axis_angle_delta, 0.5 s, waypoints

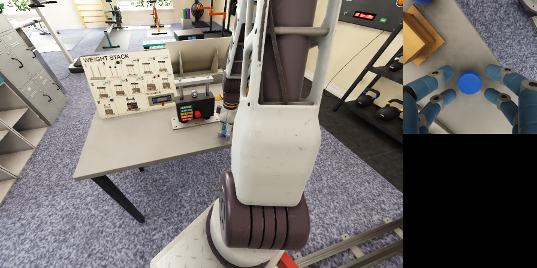R 592 -268 828, -1 0 -100, -47 88 1, 40, tips 19 -28 147, 18 28 147, -18 28 147, -18 -28 147. Base. Head -41 46. Camera 292 138 1328, 53 -45 -72, -65 -76 0

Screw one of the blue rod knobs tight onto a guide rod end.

position: 0.0 0.0 -0.3; rotation: -0.74 -0.58 -0.33 0.1; gripper: 2.2; thumb: 0.0 1.0 0.0; index: 0.0 -1.1 0.0; middle: 0.0 -1.1 0.0; ring: 0.0 1.1 0.0
base: 0.0 0.0 0.0
